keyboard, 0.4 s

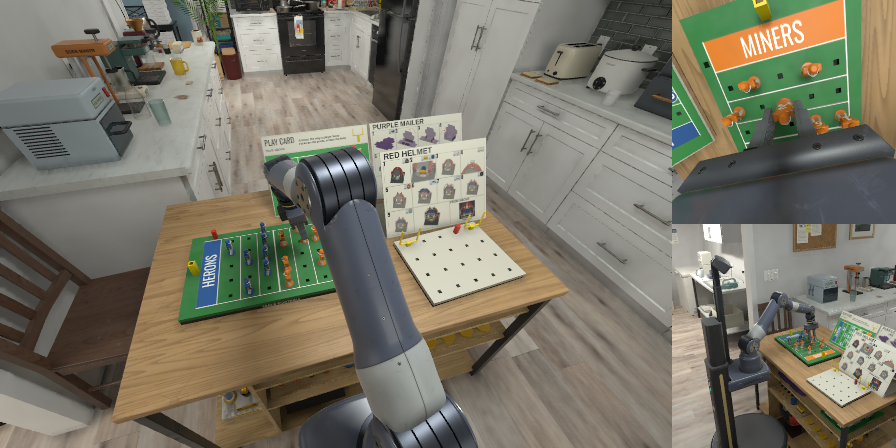R -100 598 594, 16 99 5, 29 0 -96, 29. Base. Head -14 44. Camera 726, 0 69 72, 100 0 0

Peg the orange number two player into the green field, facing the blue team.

> a9 f29 e3 x29
